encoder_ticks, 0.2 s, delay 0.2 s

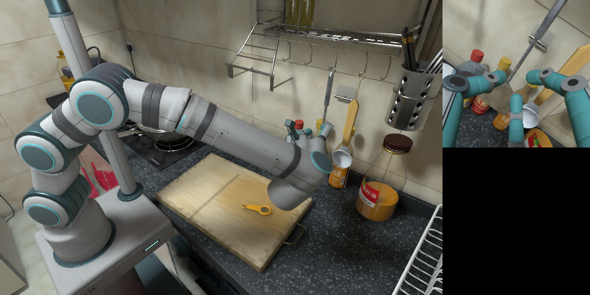R joints -41 22 23 76 99 67 -32, 360 651 1083, -30 95 -9, 95 30 0, 35, tips 0 -27 179, 24 14 179, -23 14 179. Camera 673 1 1538, -62 53 -58, 69 72 -8
1581,2303,2308,2913,3169,2812,1686,35,0,-27,179,24,14,179,-23,14,179

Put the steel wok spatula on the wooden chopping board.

1540,2343,2298,2867,3184,2775,1697,33,0,-25,179,21,12,179,-21,12,179
